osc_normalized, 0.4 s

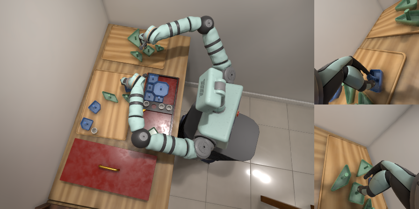R 679 -230 127, 0 0 -100, 82 -57 -1, 13, tips 13 21 104, 13 57 106, 6 36 62. L 668 34 49, 0 0 -100, -99 10 0, 9, tips 13 -24 104, 13 -54 105, 6 -36 62. Base. Camera 352 363 978, 10 -30 -95, -92 -40 3

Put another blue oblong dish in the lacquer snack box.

[0.000, 0.000, 0.000, 0.000, 0.000, 0.000, 0.67, 0.000, 0.000, 0.000, 0.000, 0.000, 0.000, 0.000, 0.000, 0.000, 0.001, -0.002, -0.036, 0.000, 0.000, 0.000, 1.00, 0.001, -0.037, -0.001, 0.006, 0.042, -0.001, 0.000, 0.000, 0.000, 0.000, 0.000, 0.000]
